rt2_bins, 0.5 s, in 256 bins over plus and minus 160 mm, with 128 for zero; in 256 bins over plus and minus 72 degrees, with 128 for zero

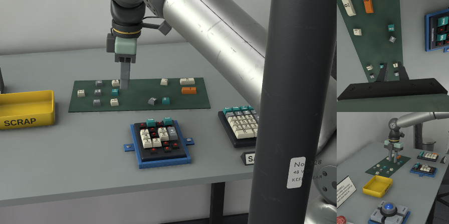R 699 222 63, 1 8 -100, -99 15 0, 26. Camera -424 318 647, 84 -15 -51, -18 -98 0

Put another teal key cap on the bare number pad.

0 158 141 108 129 128 125 195
